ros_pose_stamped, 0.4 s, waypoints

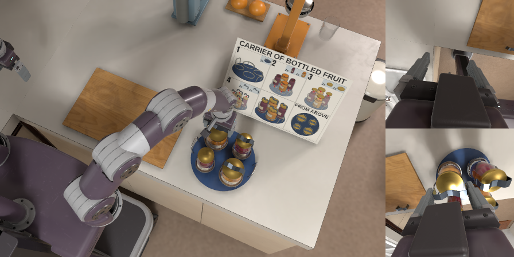R 478 -390 1056, -1 0 -100, -1 -100 0, 81. L 333 304 1183, 0 0 -100, 0 -100 0, 94. Base. Camera -11 -515 2330, 33 15 -93, 41 -91 0
right_pose: {position: {x: 0.4778, y: -0.3896, z: 1.0561}, orientation: {x: -1.000, y: 0.005, z: 0.003, w: 0.002}}
right_gripper: {position: 0.0808}
left_pose: {position: {x: 0.3326, y: 0.3037, z: 1.1831}, orientation: {x: 1.000, y: 0.000, z: -0.001, w: 0.000}}
left_gripper: {position: 0.0940}
base: {forward: 0.0000, left: 0.0000, turn_left: 0.000}

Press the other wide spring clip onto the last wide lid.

right_pose: {position: {x: 0.4781, y: -0.3891, z: 1.0255}, orientation: {x: -1.000, y: 0.005, z: 0.001, w: 0.001}}
right_gripper: {position: 0.0708}
base: {forward: 0.0000, left: -0.0001, turn_left: 0.000}
